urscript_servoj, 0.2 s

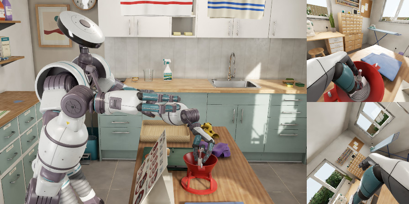R joints 26 43 52 123 66 -68 79, 549 -599 1393, 79 61 -6, 61 -79 3, 119, tips 21 -14 152, 30 130 154, 6 130 155. L joints 66 34 -58 103 57 -52 50, 698 -62 946, -18 -54 -82, -95 31 1, 7, tips 22 -38 154, 24 -75 155, 9 -55 79. Torso joints 511. Base. Camera 640 -1474 1612, -13 96 -26, 99 13 1
servoj([0.4512, 0.7423, 0.9104, 2.1408, 1.1582, -1.1863, 1.3740]) # right
rq_move(0) # right
set_thumb([0.021, -0.014, 0.152]) # right
set_index([0.030, 0.130, 0.154]) # right
set_middle([0.006, 0.130, 0.155]) # right
servoj([1.1492, 0.5961, -1.0187, 1.7938, 0.9956, -0.9020, 0.8690]) # left
rq_move(239) # left
set_thumb([0.022, -0.038, 0.154]) # left
set_index([0.024, -0.075, 0.155]) # left
set_middle([0.009, -0.055, 0.079]) # left
set_torso([0.511])
set_base([0.000, 0.000, 0.0000])

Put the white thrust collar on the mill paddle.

servoj([1.1546, 0.5963, -1.0171, 1.7998, 0.9968, -0.9094, 0.8751]) # left
rq_move(238) # left
set_thumb([0.022, -0.037, 0.154]) # left
set_base([0.000, 0.000, 0.0002])
